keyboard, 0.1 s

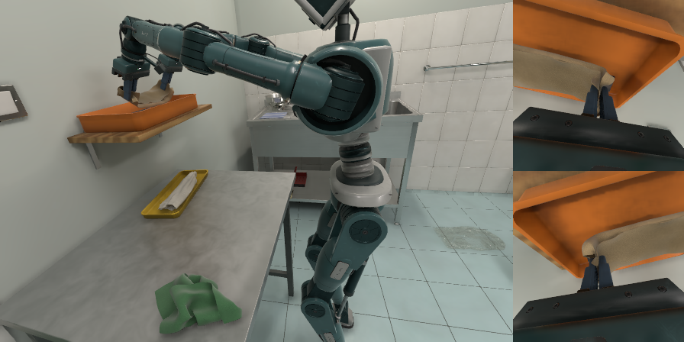R -385 63 1030, -53 85 9, -25 -6 -97, 4. L -439 67 836, -49 85 19, -30 4 -95, 6. Base. Camera 1330, -4 42 91, 99 10 0

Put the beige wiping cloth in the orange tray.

R> a2 f5 x2 L> a1 f5 l1 x3
